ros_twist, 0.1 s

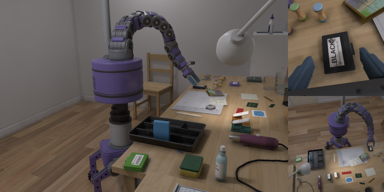R 629 40 45, 49 -48 -73, -71 -71 -1, 94. Base. Camera -306 -1607 498, 28 92 -29, 95 -30 -3

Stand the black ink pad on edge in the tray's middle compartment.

twist: {linear: {x: 0.005, y: -0.007, z: -0.069}, angular: {x: 0.00, y: 0.00, z: 0.00}}
gripper: {position: 0.094}
cmd_vel: {linear: {x: 0.000, y: 0.000}, angular: {z: 0.00}}
